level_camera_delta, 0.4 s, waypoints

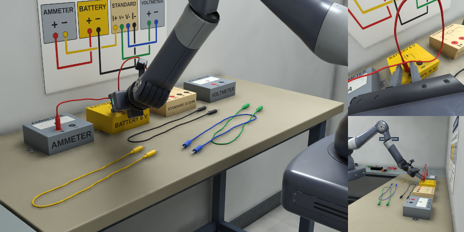R -142 401 1234, -42 42 81, 89 0 46, 22. Camera 472, 0 33 94, 100 -1 0

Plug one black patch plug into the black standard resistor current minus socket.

R511486479495506498500
